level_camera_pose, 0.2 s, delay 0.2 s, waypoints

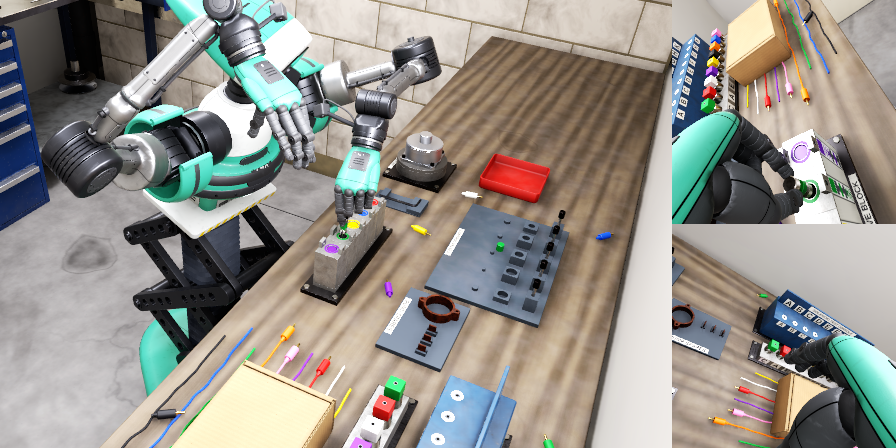R -53 505 933, 0 100 0, 78 0 -62, 96, tips 15 -12 123, 21 106 124, 4 106 125, -13 107 122, -28 104 102. L 67 724 1062, -1 100 1, 28 0 96, 3, tips 15 -34 125, 16 -59 126, 7 -45 63, -10 -42 56, -22 -42 51. Base. Camera 1744, 4 57 82, 100 -7 0
R487626483500600500578500438096t500500500i500500500m500500500r500500500l500500500 L517681515499600501528500596003t500500500i500500500m500500500r500500500l500500500 B500500500

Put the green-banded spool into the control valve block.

L517683515499600501528500596001t501488496i502512496l501500501 B500499500
